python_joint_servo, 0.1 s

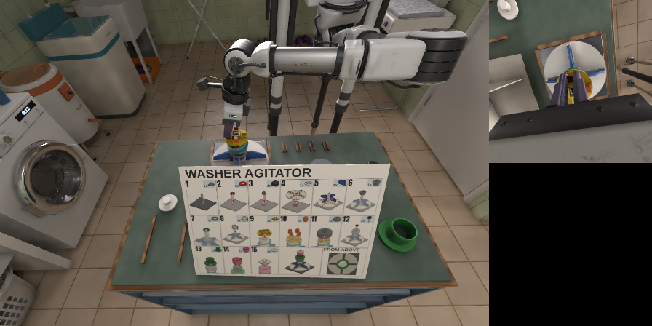R joints -16 106 84 123 78 72 -18, 511 -348 173, 0 -26 -97, -100 -1 0, 11. Torso joints 680. Base. Camera 996 -269 627, -62 -5 -78, 0 100 -7
arm.servo_j([-0.287, 1.852, 1.469, 2.142, 1.359, 1.254, -0.311])
arm.gripper.move(0.011)
torso.move(0.680)
base.move(0.000, 0.000, 0.000)

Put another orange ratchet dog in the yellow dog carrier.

arm.gripper.move(0.023)
